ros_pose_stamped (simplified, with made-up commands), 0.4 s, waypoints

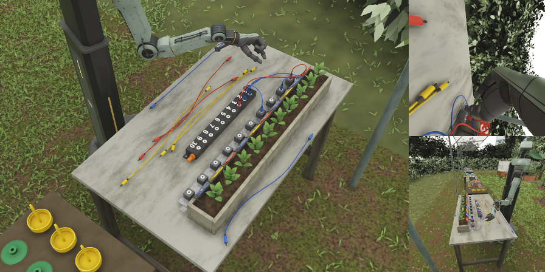R 597 -364 897, 28 -75 -59, 94 33 2, 8, tips 19 37 149, 21 75 150, 8 53 90, -13 48 79. Base. Camera -545 -1541 2270, 36 52 -77, 83 -56 0
pose: {position: {x: 0.5970, y: -0.3645, z: 0.8975}, orientation: {x: 0.518, y: 0.727, z: -0.253, w: 0.372}}
gripper: {position: 0.0078}
thumb: {thumb_x: 0.0194, thumb_y: 0.0372, thumb_z: 0.1487}
index: {index_x: 0.0212, index_y: 0.0753, index_z: 0.1499}
middle: {middle_x: 0.0080, middle_y: 0.0528, middle_z: 0.0898}
ring: {ring_x: -0.0134, ring_y: 0.0482, ring_z: 0.0794}
base: {forward: 0.0000, left: 0.0000, turn_left: 0.000}

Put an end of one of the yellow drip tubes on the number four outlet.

pose: {position: {x: 0.5879, y: -0.3547, z: 0.8867}, orientation: {x: 0.335, y: 0.808, z: -0.177, w: 0.452}}
index: {index_x: 0.0211, index_y: 0.0756, index_z: 0.1499}
middle: {middle_x: 0.0080, middle_y: 0.0527, middle_z: 0.0898}
ring: {ring_x: -0.0135, ring_y: 0.0486, ring_z: 0.0787}
base: {forward: 0.0001, left: 0.0000, turn_left: 0.000}
